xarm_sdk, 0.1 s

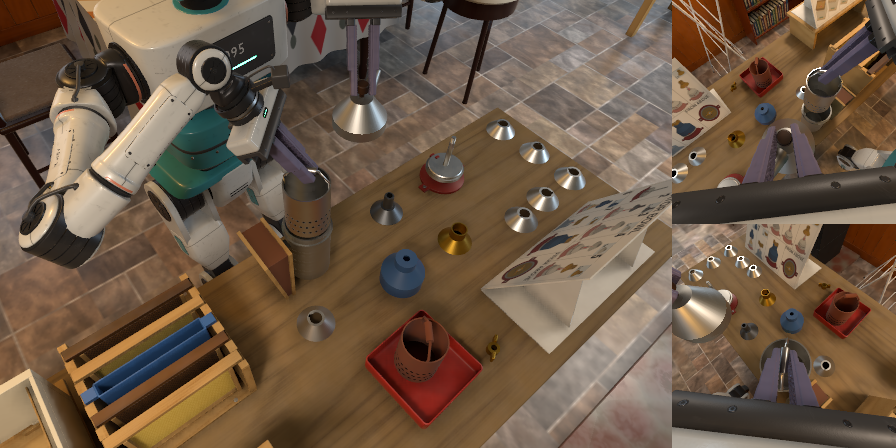R 405 -56 334, 36 39 -85, 55 -82 -14, 13. L 372 118 400, 41 -36 -84, -65 -76 0, 23. Base. Camera 824 -438 958, -39 44 -81, 72 70 3
right.set_servo_cartesian([405.3, -56.0, 333.7, -170.4, -30.8, 28.9])
right.set_gripper_position(87)
left.set_servo_cartesian([372.5, 117.7, 399.9, -179.9, -33.1, -40.9])
left.set_gripper_position(151)
base.move(0.0, 0.0, 0.0)

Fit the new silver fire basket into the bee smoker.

right.set_servo_cartesian([391.3, -45.4, 318.2, -170.1, -30.6, 28.9])
right.set_gripper_position(1)
left.set_servo_cartesian([372.4, 117.6, 400.3, -179.9, -33.1, -40.9])
left.set_gripper_position(7)
base.move(-0.1, 0.0, 0.0)
